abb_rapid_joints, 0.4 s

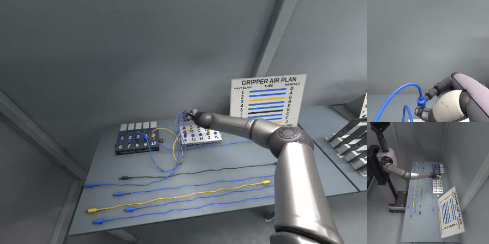R joints 93 34 60 75 42 20 -53, 686 -79 129, 29 62 -73, 90 -43 0, 2, tips 12 30 104, 13 51 105, 6 38 53, -8 37 47. Torso joints 823. Base. Camera 132 -10 677, 69 -7 -72, -11 -99 0
MoveAbsJ [93.1,33.7,59.9,75.1,42.0,20.3,-53.0], vmax, fine, tool0;
g_MoveTo 2.1;
Set_thumb [12.1,29.6,104.1];
Set_index [13.1,50.9,105.4];
Set_middle [5.9,37.9,53.3];
Set_ring [-8.3,36.5,47.1];
Set_torso [823.2];
Set_base [0.0,0.0,0.0];

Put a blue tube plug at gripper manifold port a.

MoveAbsJ [87.3,32.4,63.0,70.2,36.2,17.7,-49.3], vmax, fine, tool0;
g_MoveTo 0.1;
Set_thumb [14.1,34.6,103.1];
Set_index [14.1,45.9,104.4];
Set_middle [5.9,37.9,53.2];
Set_ring [-8.3,35.8,47.7];
Set_base [-0.2,0.0,0.0];
